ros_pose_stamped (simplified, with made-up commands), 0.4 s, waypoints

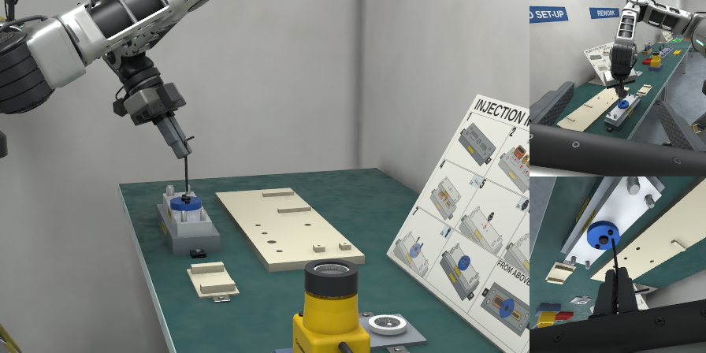R 381 -22 151, 32 -46 -83, 82 57 0, 4. L 253 288 318, 34 -94 -7, -89 -29 -35, 110. Base. Camera -229 -1406 471, 48 85 -24, 87 -49 0
right_pose: {position: {x: 0.3808, y: -0.0223, z: 0.1507}, orientation: {x: 0.446, y: 0.847, z: -0.133, w: 0.258}}
right_gripper: {position: 0.0037}
left_pose: {position: {x: 0.2533, y: 0.2884, z: 0.3184}, orientation: {x: 0.513, y: -0.522, z: 0.619, w: 0.287}}
left_gripper: {position: 0.1100}
base: {forward: 0.0000, left: 0.0000, turn_left: 0.000}

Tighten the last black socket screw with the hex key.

right_pose: {position: {x: 0.3800, y: -0.0205, z: 0.1448}, orientation: {x: 0.446, y: 0.847, z: -0.136, w: 0.255}}
right_gripper: {position: 0.0000}
left_pose: {position: {x: 0.2531, y: 0.2887, z: 0.3183}, orientation: {x: 0.513, y: -0.521, z: 0.619, w: 0.287}}
base: {forward: 0.0000, left: 0.0001, turn_left: 0.000}
